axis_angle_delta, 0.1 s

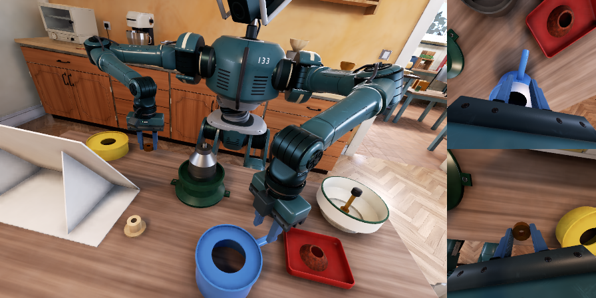R 296 -279 68, 0 0 -100, 33 -94 0, 34. L 564 129 114, 0 0 -100, 77 64 0, 34. Base. Camera 852 40 481, -84 -8 -54, -17 98 13

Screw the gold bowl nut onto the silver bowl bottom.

right position: 1.5 3.9 3.5; rotation: 0.00 0.00 1.00 6.5; gripper: 0.0
left position: 0.0 0.0 0.0
base: 0.0 0.0 0.0
